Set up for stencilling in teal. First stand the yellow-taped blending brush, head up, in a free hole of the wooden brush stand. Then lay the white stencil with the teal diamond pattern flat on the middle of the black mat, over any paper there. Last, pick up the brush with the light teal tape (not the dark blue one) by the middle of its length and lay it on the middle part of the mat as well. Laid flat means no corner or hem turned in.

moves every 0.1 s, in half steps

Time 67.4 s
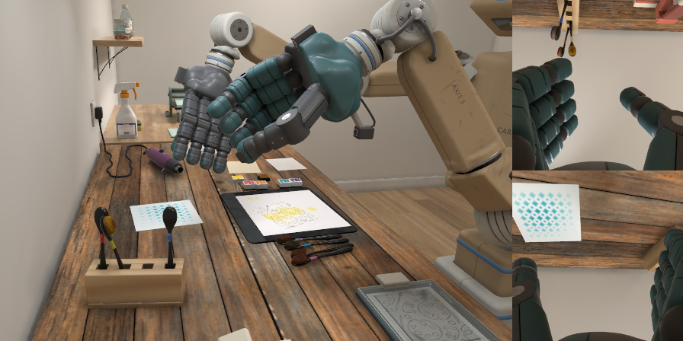C518 R467562480469592475539488409157t500403680i543593684m514593684r486593684l457593684e558527534 L498534400421558481524502403059t500544680i543458683m514458683r486458683l457458683e602560402

L508496503493506495500
hold
hold
hold
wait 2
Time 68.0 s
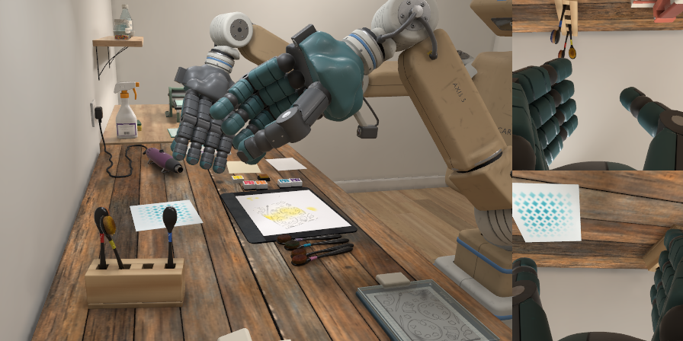C518 R467562480469592475539488409157t500403680i543593684m514593684r486593684l457593684e558527534 L499534400421558482523500403059t500544680i543458683m514458683r486458683l457458683e602559402

L502494507
hold
hold
hold
R509500503
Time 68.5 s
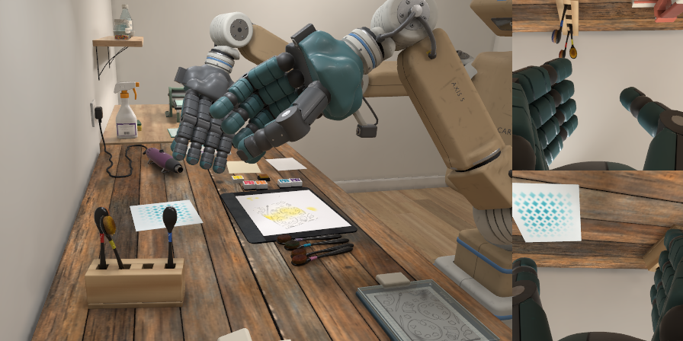C518 R467562480469592475539488409157t500403680i543593684m514593684r486593684l457593684e558527534 L498534400421558482523500403059t500544680i543458683m514458683r486458683l457458683e601559402

R509504503
R509512505e499498496 L503494503e490504505
R507518505e498510495 Le484506503
R506526506e495518496 L501494503e483508500
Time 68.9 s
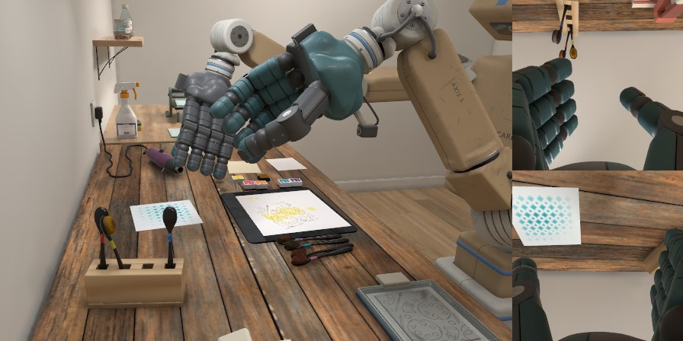C518 R467566480469592475539488409157t500403680i543593684m514593684r486593684l457593684e558531534 L499534400421559482523500403059t500544680i543458683m514458683r486458683l457458683e600560402

R505526504e495522496 Le481508500
R507528505e493528495 Le481508500
R507536505e493534495 Le481510500
R505536504e493536495 Le480510502
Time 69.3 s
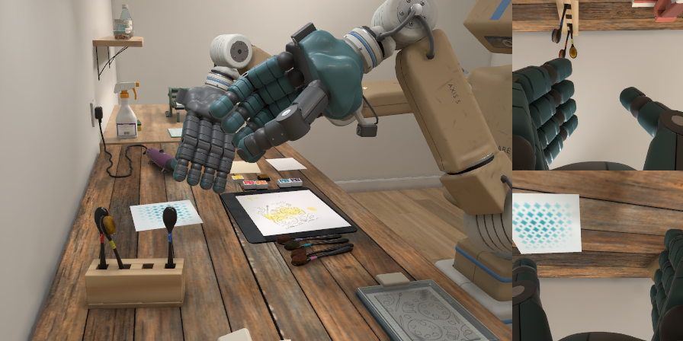C518 R467574480469592475539488409157t500403680i543593684m514593684r486593684l457593684e556541534 L499534400421558482523500403059t500544680i543458683m514458683r486458683l457458683e597562401

R505540504e491538495 Le478512501
R505538504e491538495 Le478512501
R505538504e491538495 Le478512501
R503534503e491536495 Le480512504
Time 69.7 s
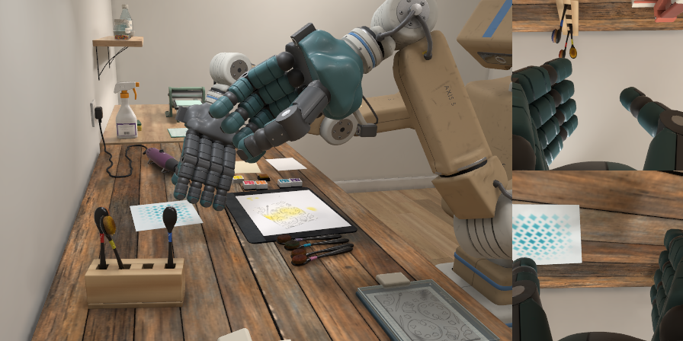C518 R467583480469592475539488409157t500403680i543593684m514593684r486593684l457593684e554554534 L498534400421558482523500403059t500544680i543458683m514458683r486458683l457458683e593564400

R505532504e491536495 Le480512504
R505526504e489532494 L504496501e480512504
R504522501e491526495 Le482512504
R504516501e493518495 L501498503e485512505
